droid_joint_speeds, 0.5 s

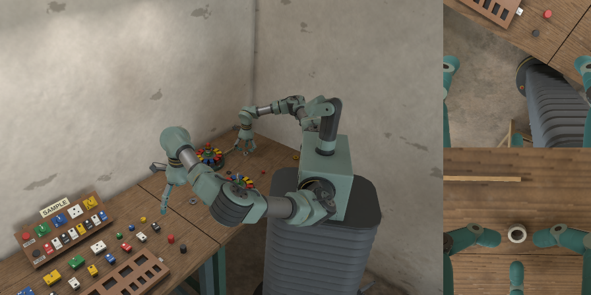R joints 79 79 -97 82 -115 85 -52, 408 -585 36, 1 0 -100, -86 -51 0, 41, tips 0 -29 132, 25 14 132, -25 14 132. L joints 127 42 -105 89 -107 126 -58, 489 261 381, 0 0 -100, 50 -86 0, 142, tips 0 82 147, 71 -41 147, -71 -41 147. Torso joints 378. Base. Camera 145 1078 1159, 20 -81 -55, -97 -23 -2

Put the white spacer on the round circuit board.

[0.03, -0.07, -0.23, -0.08, 0.15, -0.24, 0.09, 0.76, 0.000, 0.005, -0.001, -0.007, -0.004, -0.001, 0.008, -0.003, -0.001, 0.01, -0.01, 0.00, -0.01, 0.00, 0.01, -0.01, 0.00, 0.000, 0.000, 0.000, 0.000, 0.000, 0.000, 0.000, 0.000, 0.000, -0.005, 0.000, 0.000, 0.000]
